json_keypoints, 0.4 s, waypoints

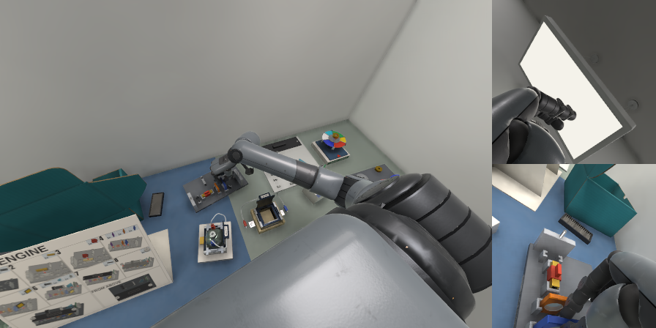R 502 -147 921, 0 2 -100, 40 92 2, 0, tips 17 36 124, 24 54 125, 6 45 63, -14 43 56. L 368 298 1714, 26 -60 76, -39 -78 -48, 96, tips 17 13 122, 29 -106 123, 6 -107 125, -18 -107 121. Base. Head -30 54. Camera 114 -37 1575, 51 -29 -81, -50 -87 0
{"right": {"points": [501.7, -149.6, 1040.9, 498.0, -156.1, 920.7, 506.0, -137.8, 921.1], "thumb": [17.0, 36.1, 123.6], "index": [24.1, 54.2, 124.9], "middle": [5.6, 44.6, 63.3], "ring": [-13.6, 43.0, 56.5]}, "left": {"points": [337.1, 370.1, 1622.9, 345.5, 252.7, 1685.4, 391.3, 343.2, 1741.6], "thumb": [16.9, 12.6, 122.0], "index": [29.1, -106.0, 123.5], "middle": [5.6, -106.9, 124.6], "ring": [-18.0, -107.0, 121.0]}, "base": [0.0, 0.0, 0.000], "head": [-0.524, 0.944]}

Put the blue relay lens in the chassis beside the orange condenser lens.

{"right": {"points": [502.1, -148.0, 1031.1, 498.3, -156.0, 911.0, 506.2, -137.7, 911.2], "thumb": [19.0, 48.1, 119.6], "index": [23.1, 42.1, 119.9], "middle": [5.6, 44.7, 63.3], "ring": [-13.5, 43.1, 56.5]}, "left": {"points": [336.1, 370.3, 1623.2, 344.8, 252.6, 1685.3, 391.2, 342.9, 1741.4]}}
